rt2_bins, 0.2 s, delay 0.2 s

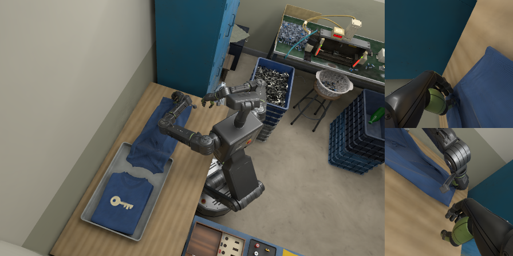R 391 -98 899, -1 0 -100, 82 57 -1, 30, tips 14 24 124, 21 69 125, 4 69 125, -13 70 121, -27 72 109. L 604 56 835, 42 42 -81, -71 71 0, 12, tips 15 -33 124, 21 -60 125, 4 -61 125, -13 -60 122, -28 -62 109. Base. Camera -442 823 2490, 39 -37 -84, -58 -81 9

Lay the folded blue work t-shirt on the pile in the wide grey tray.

0 128 128 128 128 128 128 175 128 128 128 128 128 128 128 128 128 128 128 128 128 128 128 129 126 128 128 128 128 170 128 131 128 128 125 128 128 125 128 128 126 128 127 125 128 128 128 128
